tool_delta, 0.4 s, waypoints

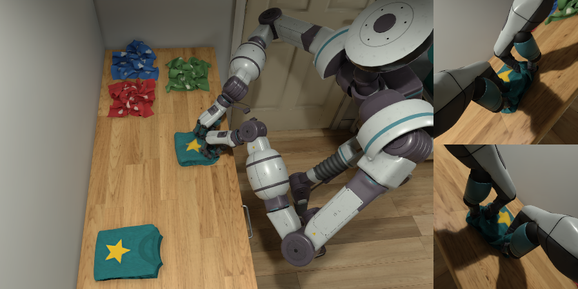R 11 1195 975, -19 98 -4, -79 -17 -58, 2, tips 21 43 153, 25 67 153, 7 65 154. L 42 1192 875, -19 98 -4, 96 18 -22, 0, tips 22 -43 154, 31 -63 155, 7 -60 152. Base. Camera 2019, 4 79 61, 100 -5 0

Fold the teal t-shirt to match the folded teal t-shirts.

R497504491500500500498t505535485i504480491m500487494 L498496491500500500500t504461483i497526489m500506497 B500500500
